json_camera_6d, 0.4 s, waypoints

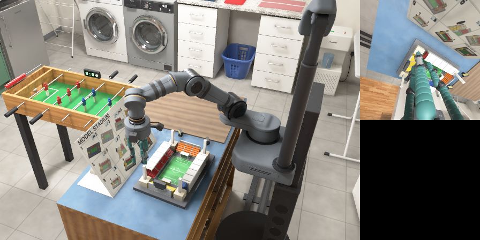R -166 160 1445, 0 80 60, -76 -39 52, 40. Base. Camera 1173, 1 -80 -60
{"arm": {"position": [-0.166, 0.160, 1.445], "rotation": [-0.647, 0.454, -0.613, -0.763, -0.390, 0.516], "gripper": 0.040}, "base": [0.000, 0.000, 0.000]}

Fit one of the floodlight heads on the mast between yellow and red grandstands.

{"arm": {"position": [-0.167, 0.166, 1.450], "rotation": [-0.653, 0.451, -0.608, -0.757, -0.394, 0.521], "gripper": 0.030}, "base": [0.000, 0.000, 0.000]}
